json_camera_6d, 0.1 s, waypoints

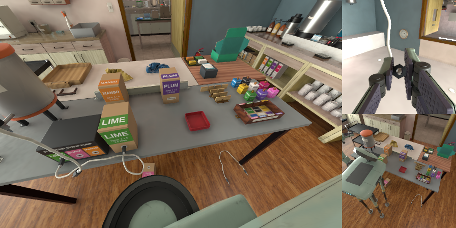R -369 -102 -94, 44 -68 58, -90 -32 31, 15. Base. Camera 1347, 0 -68 -74
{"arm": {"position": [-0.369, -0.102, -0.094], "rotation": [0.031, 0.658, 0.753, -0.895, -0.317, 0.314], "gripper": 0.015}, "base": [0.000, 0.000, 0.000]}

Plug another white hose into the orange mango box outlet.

{"arm": {"position": [-0.368, -0.117, -0.112], "rotation": [0.060, 0.597, 0.800, -0.883, -0.341, 0.321], "gripper": 0.000}, "base": [0.000, 0.000, 0.000]}
